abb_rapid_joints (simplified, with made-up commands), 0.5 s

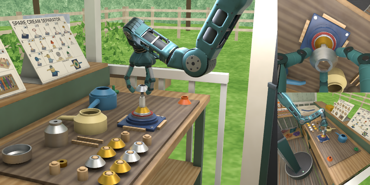R joints 42 19 99 -41 -106 -114, 335 -320 154, 0 0 -100, 55 83 0, 57, tips 0 -37 152, 32 18 153, -32 18 153. Torso joints 811. Base. Camera 546 991 491, -14 -96 -26, -99 15 0
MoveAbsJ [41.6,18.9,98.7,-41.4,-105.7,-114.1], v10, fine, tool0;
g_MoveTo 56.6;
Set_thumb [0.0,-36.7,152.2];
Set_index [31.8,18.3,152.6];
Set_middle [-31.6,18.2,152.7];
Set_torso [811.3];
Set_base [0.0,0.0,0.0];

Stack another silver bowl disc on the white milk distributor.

MoveAbsJ [41.9,16.9,90.5,-39.7,-98.5,-107.2], v150, fine, tool0;
g_MoveTo 42.0;
Set_thumb [0.0,-34.9,151.7];
Set_index [28.6,16.4,152.8];
Set_middle [-28.5,16.3,152.9];
